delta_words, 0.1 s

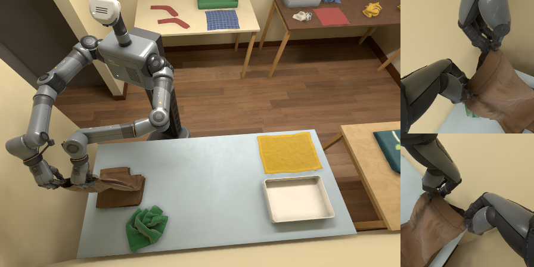R -643 880 224, 11 99 0, 35 -4 -93, 0, tips 16 46 120, 24 54 124, 6 54 124, -13 50 121. L -527 898 228, 11 99 1, 24 -3 97, 1, tips 14 -35 124, 24 -51 125, 6 -54 127, -13 -48 121. Base. Camera 1329, 0 88 47, 100 0 0

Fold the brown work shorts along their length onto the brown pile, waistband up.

R right 10 ccw 2t505522489i498483492m500493497r500501500 L right 9 up 1 away 2 ccw 1 close 1t507464483i498521489m500514493r500500500 B500500500
